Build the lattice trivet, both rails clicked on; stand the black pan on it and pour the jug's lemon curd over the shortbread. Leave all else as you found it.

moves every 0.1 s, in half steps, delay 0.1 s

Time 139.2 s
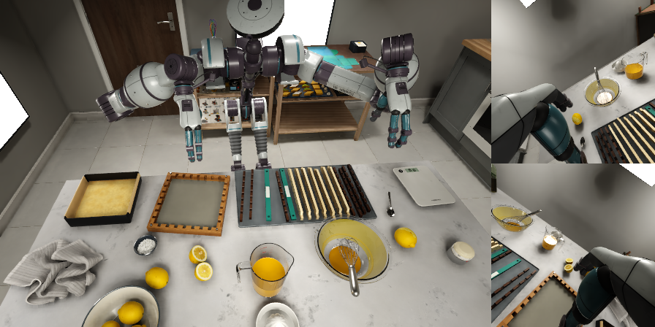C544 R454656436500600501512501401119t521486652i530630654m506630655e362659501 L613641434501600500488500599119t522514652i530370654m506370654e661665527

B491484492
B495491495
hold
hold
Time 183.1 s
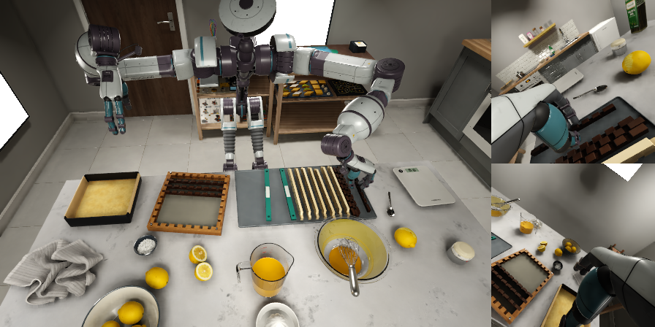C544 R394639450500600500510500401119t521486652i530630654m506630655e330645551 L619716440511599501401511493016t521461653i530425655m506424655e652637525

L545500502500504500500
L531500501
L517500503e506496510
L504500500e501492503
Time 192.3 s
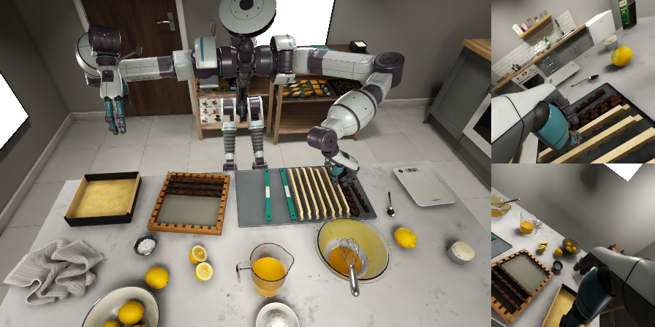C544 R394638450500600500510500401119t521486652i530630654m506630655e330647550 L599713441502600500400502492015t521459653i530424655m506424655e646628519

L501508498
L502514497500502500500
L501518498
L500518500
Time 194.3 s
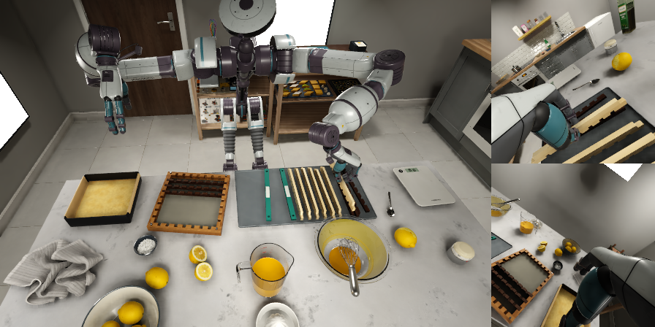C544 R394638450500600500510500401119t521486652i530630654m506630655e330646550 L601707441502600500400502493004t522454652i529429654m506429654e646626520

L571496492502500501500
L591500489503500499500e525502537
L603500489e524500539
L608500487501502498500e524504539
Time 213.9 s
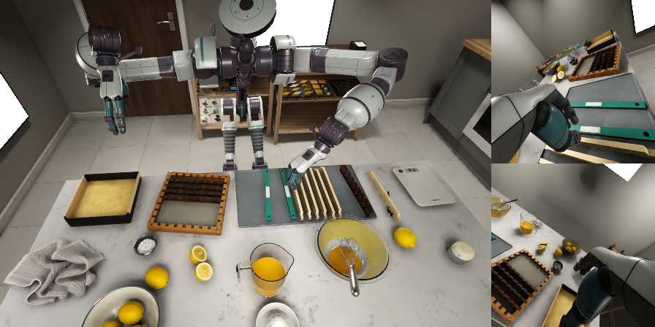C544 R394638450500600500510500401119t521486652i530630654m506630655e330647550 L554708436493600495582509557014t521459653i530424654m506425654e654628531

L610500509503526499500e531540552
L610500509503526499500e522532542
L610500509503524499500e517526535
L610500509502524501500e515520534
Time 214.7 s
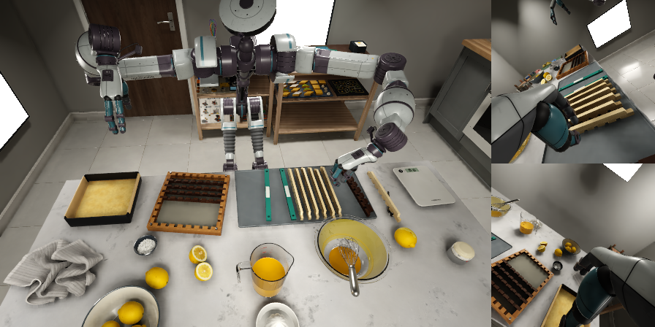C544 R394638450500600500510500401119t521486652i530630654m506630655e330645551 L600710440491600497596510525014t521459653i530424654m506425654e664641550

L554536503501514498500
L531526501
L513512501502502497500
hold
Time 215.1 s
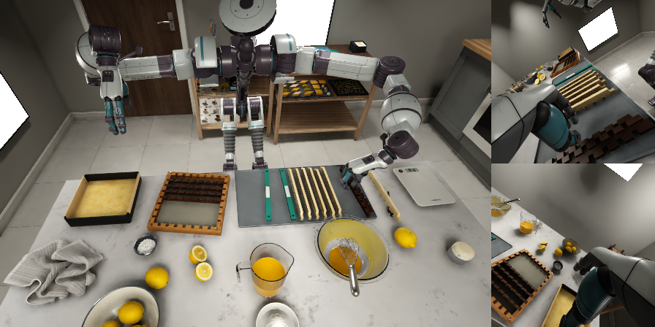C544 R394638450500600500510500401119t521486652i530630654m506630655e330646551 L610717441490600498598510517014t521459653i530424654m506425654e665645550

hold
hold
L503502490500502500500e495494484
Re500506496 L505504482
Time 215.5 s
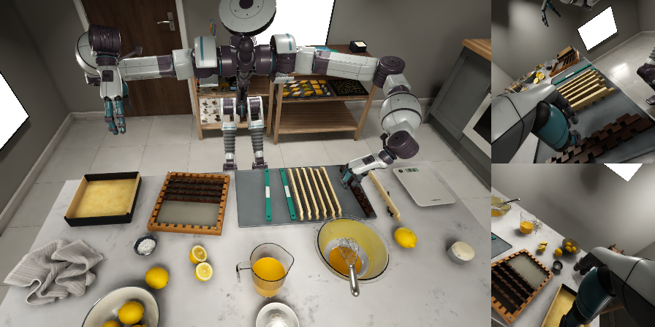C544 R394638450500600500510500401119t521486652i530630654m506630655e330646551 L611716441491600498598509517014t521459653i530424654m506425654e664645550

L507508476
L505506475
L503514486
L503508495
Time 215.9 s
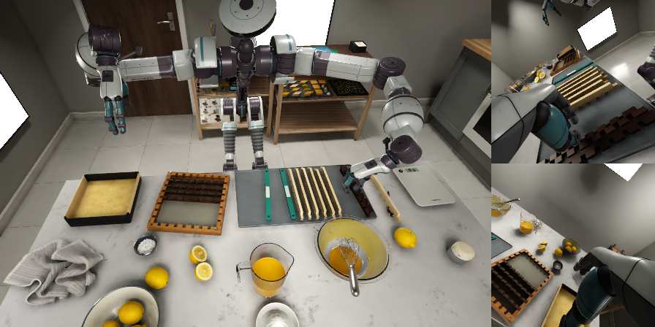C544 R394639450500600500510500401119t521486652i530630654m506630655e330646550 L612718437491600499598509516014t521459653i530424654m506425654e663644545

L496504500
L489502499t500501500
L481502496
L478504494t500501500
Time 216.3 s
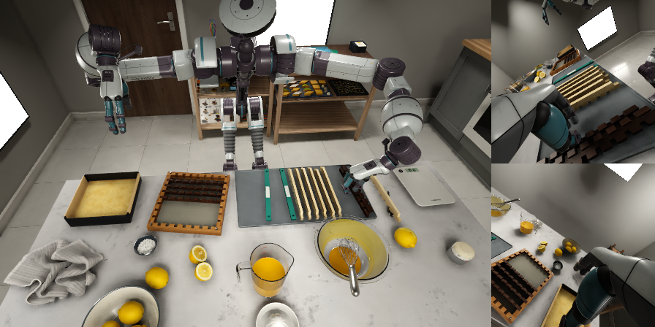C544 R394638450500600500510500401119t521486652i530630654m506630655e330646550 L611719436491600498598509516014t521459653i530424654m506425654e662645544

L477502496t500501500
L477502496
L481502496
L486502497
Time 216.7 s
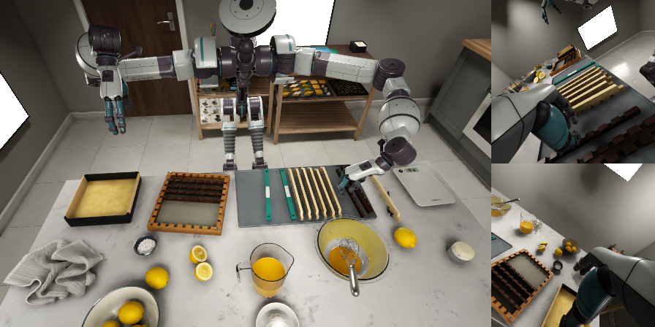C544 R394638450500600500510500401119t521486652i530630654m506630655e330646550 L606719435492600498598508516015t521460653i530424654m506425654e662645543

L491498500
L498494503500502500500
L511492513502500497500
L517494523501500494500
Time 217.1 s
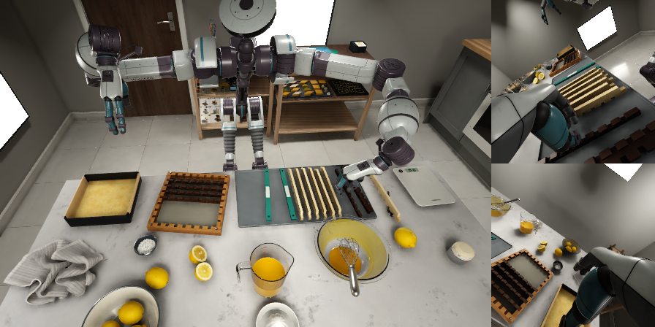C544 R394639450500600500510500401119t521486652i530630654m506630655e330646550 L605718435492600499598508515015t521460653i530424654m506425654e661645542

L518498526501500494500
L513500521501500494500
L510502510
hold
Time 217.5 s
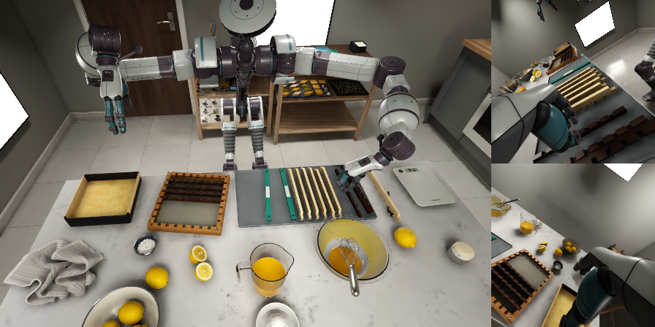C544 R394638450500600500510500401119t521486652i530630654m506630655e330646550 L608717440497600499599503516015t521460653i530424654m506425654e663644546

hold
hold
L500506500500504500500e497492494
Re500500500 L502512501500508500500e496496491
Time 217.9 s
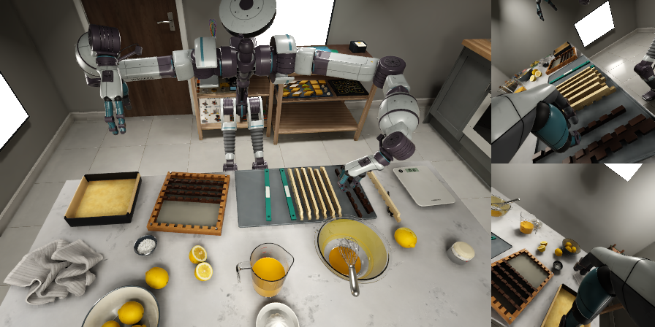C544 R394639450500600500510500401119t521486652i530630654m506630655e330646550 L608718440497600500599503516015t521460653i530424654m506425654e663644547

L503516499
L502520501
L501514498
L500514500
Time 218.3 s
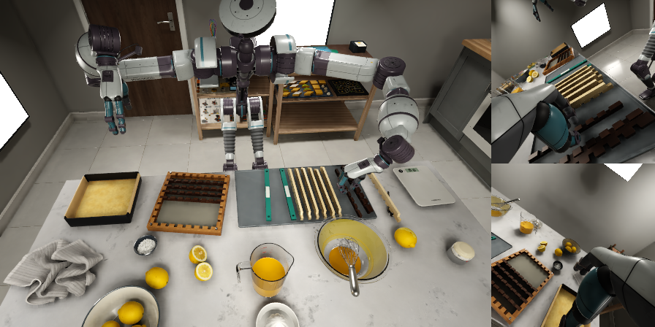C544 R394639450500600500510500401119t521486652i530630654m506630655e330646550 L609721440497600500599503512015t521460653i530424654m506425654e663644545

L500508500
hold
L500500500
hold
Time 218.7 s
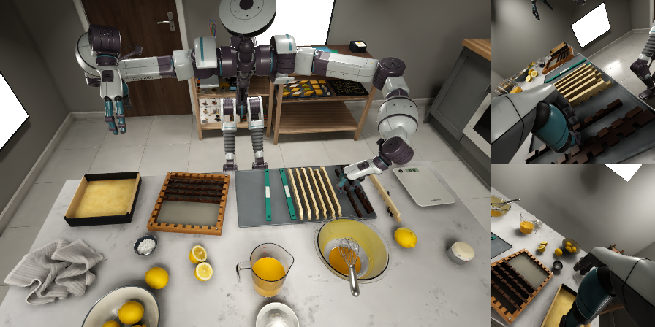C544 R394638450500600500510500401119t521486652i530630654m506630655e330646550 L609723440497600500599503512015t521460653i530424654m506425654e663645545

Lt500498500m500501500
Lt500495500i500504500m500505500
Lt500495500
Lt500496500i500504500m500504500
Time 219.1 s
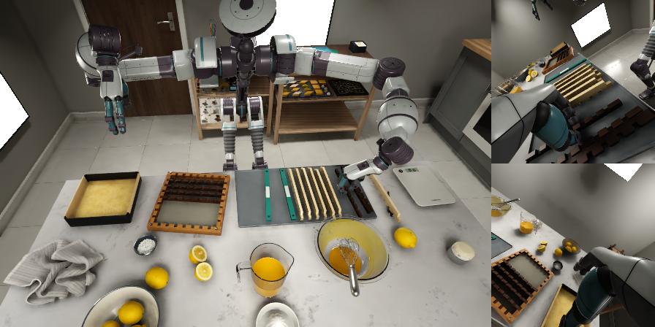C544 R394638450500600500510500401119t521486652i530630654m506630655e330646550 L609723440497600500599503512010t521457653i530426654m506428654e663645545

Lt500499500i500499500m501500500
Lt501495498i500501499m500501499
Lt501490496i500504498m500503498
Lt501489496i500507498m500504498
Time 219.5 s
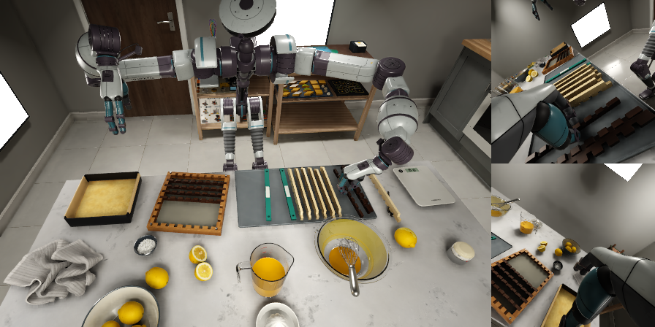C544 R394638450500600500510500401119t521486652i530630654m506630655e330646550 L609723440497600500599503512007t522455653i530427654m506428654e663645545

hold
L500498500
L500496500
L500488500
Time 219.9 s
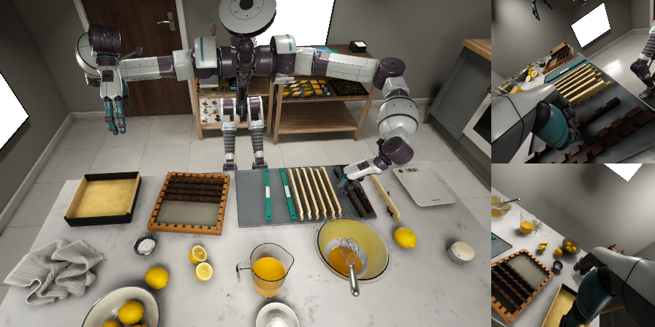C544 R394638450500600500510500401119t521486652i530630654m506630655e330646550 L609723440497600500599503512005t522454652i530428654m506429654e663645545

L500478500
L496460500
L489448499500498500500
L471454495500494500500e499478502
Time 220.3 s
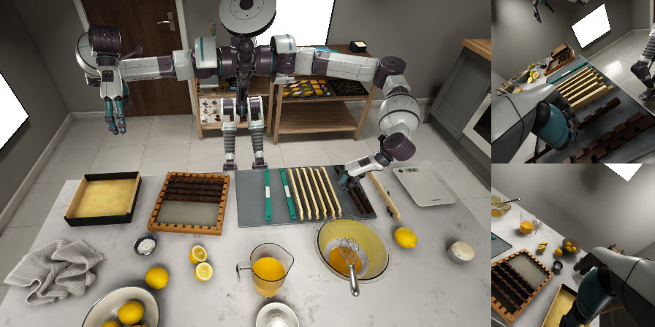C544 R394638450500600500510500401119t521486652i530630654m506630655e330646550 L608718440497600500599503512005t522454652i530428654m506429654e663644546

Re500500500 L451468493500488500500
L427484491500482500500e496486491
L409498490500478500500e493488484
L397496483499476502500e489486475
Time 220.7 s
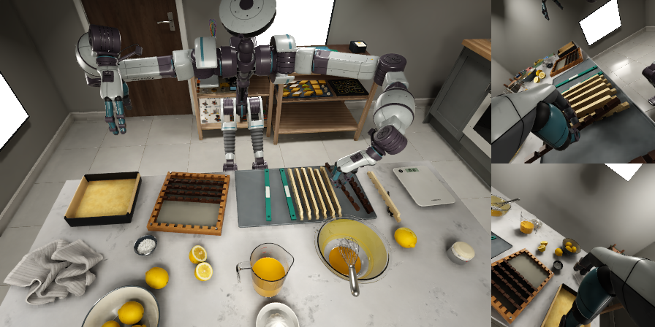C544 R394639450500600500510500401119t521486652i530630654m506630655e330647550 L596711439497600499597503523005t522454652i530428654m506429654e662641545

L393500486498476503500e485486469
L392502488498476503500e484484468
L391496485497474501500e479476463
L391498485497474501500e473472455
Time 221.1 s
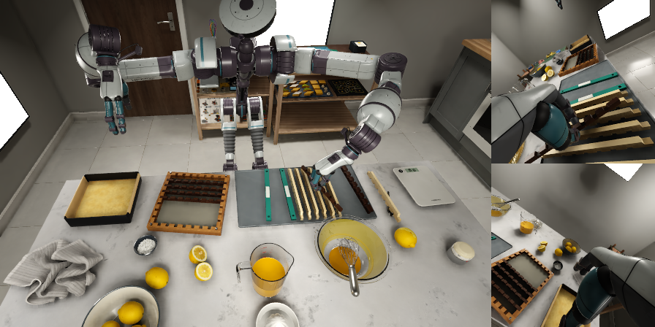C544 R394638450500600500510500401119t521486652i530630654m506630655e330647550 L574710435497600498592504540005t522454652i530428654m506429654e659637539

L390502487497474501500e468468450
L389500486497474501500e459456443
L389500486497476501500e452448439
L389500486497476501500e441446433
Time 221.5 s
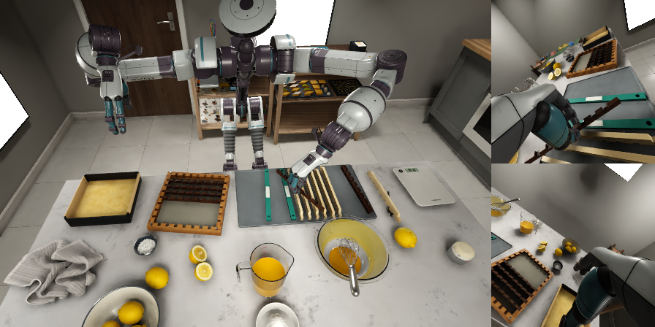C544 R394638450500600500510500401119t521486652i530630654m506630655e330647550 L550710432497600497582504557005t522454652i530428654m506429654e652629528

L391500485497474501500t500491498i499506498e433448431
L391500485497474501500e429456430
L390502487497474501500e427476429
L390500484497474501500e426492428
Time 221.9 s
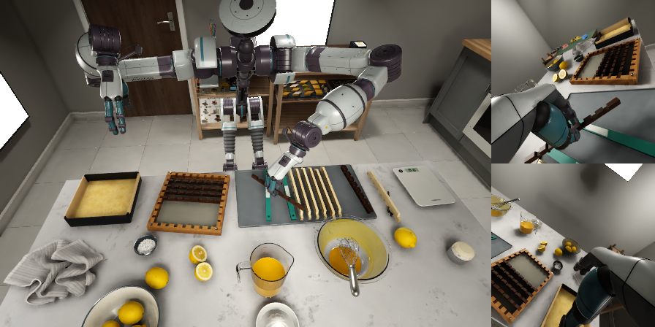C544 R394638450500600500510500401119t521486652i530630654m506630655e330646550 L527711429498600495570505571006t521454653i530428654m506429654e638619513

L391500482497474501500e423502429
L391500482496474500500e420512430
L391502485497474498500e413516430
L390500484498474499500e406512434
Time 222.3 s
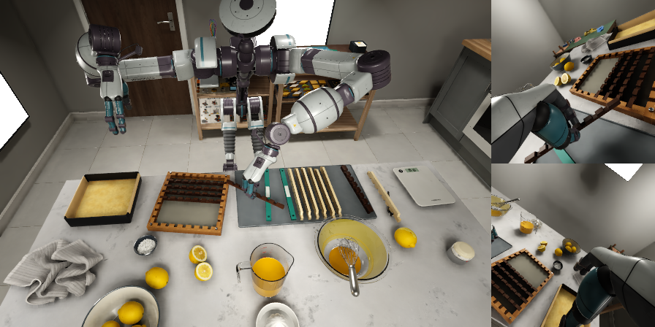C544 R394638450500600500510500401119t521486652i530630654m506630655e330647550 L504711426499600494555506583006t521454653i529428654m506429654e621618498

L390500484498474499500e396508437
L390500484497474498500e386506441
L391500482496474500500e385508447
L391500482496474500500e381504454
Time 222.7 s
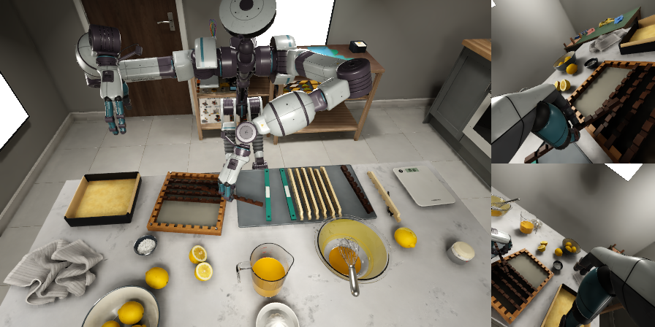C544 R394639450500600500510500401119t521486652i530630654m506630655e331647549 L481711423500600493539507592006t521454653i529428654m506429654e600620485

L390498484497474498500e374508459
L390502484498474499500e368512465
L392502483498476499500e372510474
L407506487497480498500e388510483
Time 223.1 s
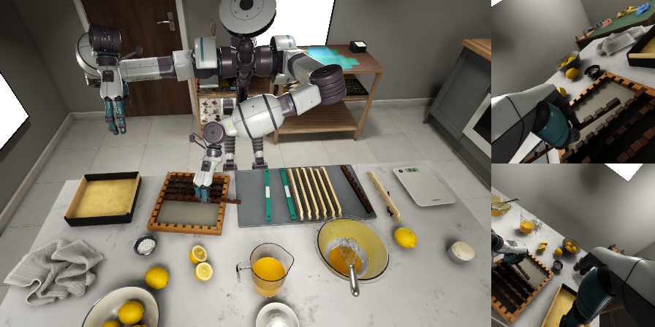C544 R394638450500600500510500401119t521486652i530630654m506630655e331647550 L458711419502600492521507598006t521454653i529428654m506429654e573621476

L425514490497482498500
L449516492498488499500
L469516494497492501500e467534493
L488510498
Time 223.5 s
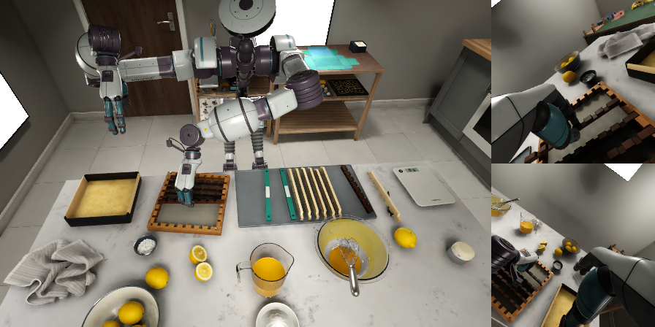C544 R394639450500600500510500401119t521486652i530630654m506630655e330647550 L443713418504600492510508599006t521454653i529428654m506429654e553625473

L497504501
hold
hold
L499500502502506501500
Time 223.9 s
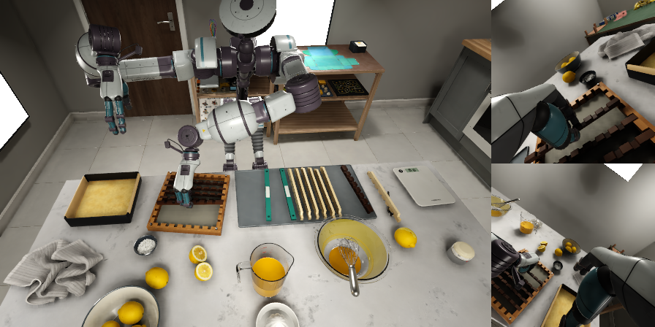C544 R394638450500600500510500401119t521486652i530630654m506630655e331647550 L442714417504599490508509599006t521454653i529428654m506429654e552628473

L500500504501510503500
hold
hold
L500498500500502500500
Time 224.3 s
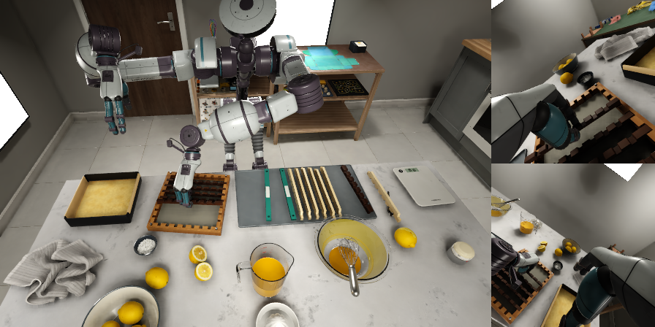C544 R394638450500600500510500401119t521486652i530630654m506630655e330647550 L442714418502600491513509599006t521454653i529428654m506429654e554628473

hold
hold
L501504498
L501506498
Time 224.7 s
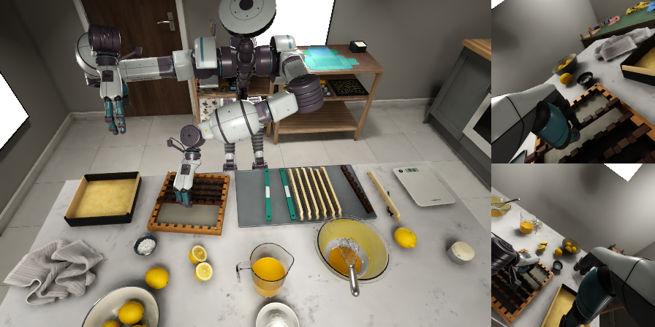C544 R394638450500600500510500401119t521486652i530630654m506630655e330647550 L442714418502600491514509599006t521454653i529428654m506429654e554628473

L500510500
L500510500
L497510501
L496508500
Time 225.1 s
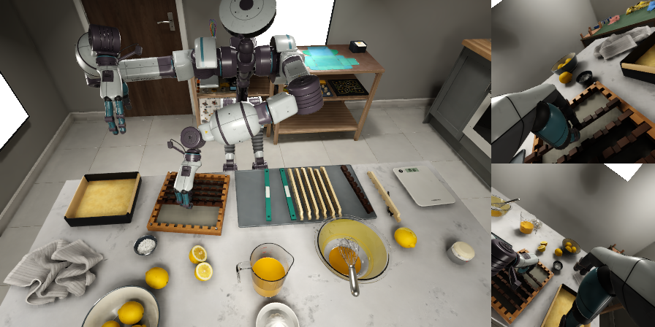C544 R394638450500600500510500401119t521486652i530630654m506630655e330647550 L442716418502600491514509599006t521454653i529428654m506429654e554629472

L497512501501500503500
L500514500502500505500
L503516499501500507500
L503514499
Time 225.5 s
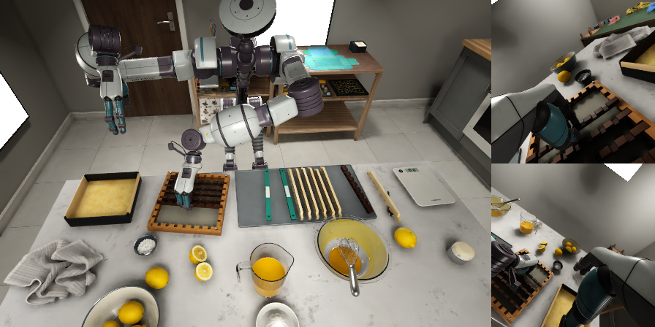C544 R394638450500600500510500401119t521486652i530630654m506630655e330647550 L442718418500600491513509599006t521454653i529428654m506429654e555632472

L502510501
hold
hold
hold
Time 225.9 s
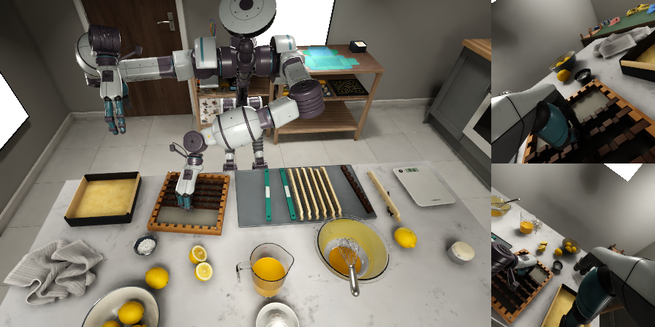C544 R394638450500600500510500401119t521486652i530630654m506630655e330647550 L442720418498600491513509599006t521454653i529428654m506429654e556634472

Lt500493498i500504499m500503499
Lt500498500i500502500m500501500
Lt500501500i500499500m500499500
hold
